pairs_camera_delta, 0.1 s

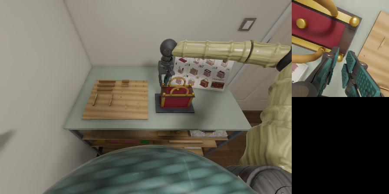R 112 -98 773, -1 63 78, -100 6 -6, 18. Base. Head -10 51. Camera 720, 0 -63 -78

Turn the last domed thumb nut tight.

position x=+0 y=+0 z=+0 rotation rx=+0.2 ry=-16.0 rz=-19.8 | base forward=+0 left=+0 turn_left=+0.0
